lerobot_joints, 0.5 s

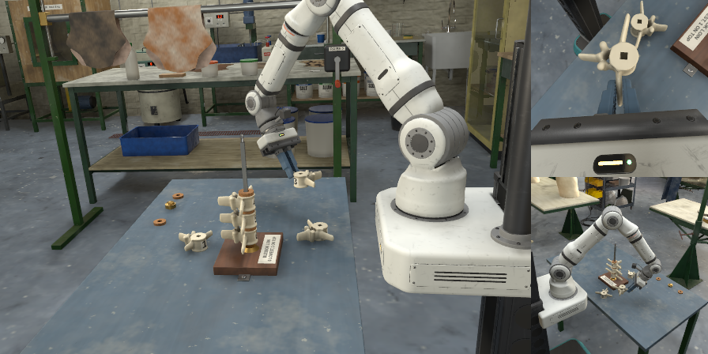R joints 36 36 107 4 72 5, 385 -214 123, -42 39 -82, 69 72 -1, 10. Torso joints 525. Base. Camera 245 1035 557, 16 -93 -33, -99 -15 -6
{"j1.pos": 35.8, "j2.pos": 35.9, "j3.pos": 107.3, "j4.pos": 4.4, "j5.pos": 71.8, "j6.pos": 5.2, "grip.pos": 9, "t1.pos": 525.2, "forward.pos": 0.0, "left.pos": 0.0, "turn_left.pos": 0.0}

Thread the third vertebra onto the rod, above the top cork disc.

{"j1.pos": 17.0, "j2.pos": 27.9, "j3.pos": 106.5, "j4.pos": -10.2, "j5.pos": 79.6, "j6.pos": -12.3, "grip.pos": 0, "t1.pos": 525.2, "forward.pos": -0.2, "left.pos": 0.0, "turn_left.pos": 0.0}
